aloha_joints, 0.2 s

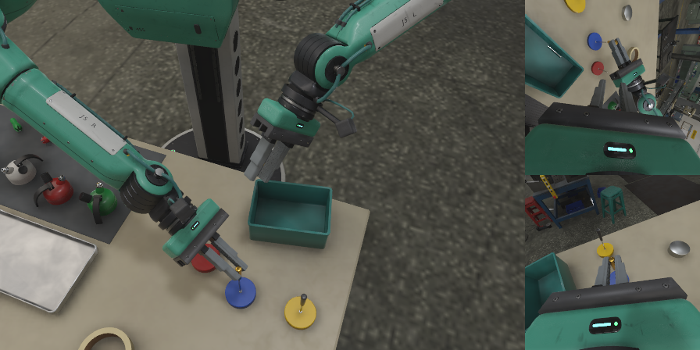R joints 100 -7 -125 74 3 -5 112, 656 280 114, 35 80 -49, 92 -40 0, 10. L joints -23 112 19 131 83 -32 105, 526 295 227, 57 -37 -73, 49 -56 67, 26. Torso joints 639. Camera 925 379 791, -57 -11 -81, -19 98 0
[-0.396, 1.957, 0.332, 2.292, 1.453, -0.559, 1.836, 0.24, 1.742, -0.119, -2.188, 1.296, 0.044, -0.090, 1.958, 0.09, 0.639]

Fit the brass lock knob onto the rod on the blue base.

[-0.396, 1.957, 0.332, 2.292, 1.453, -0.559, 1.836, 0.24, 1.732, -0.120, -2.188, 1.289, 0.043, -0.086, 1.955, 0.08, 0.639]
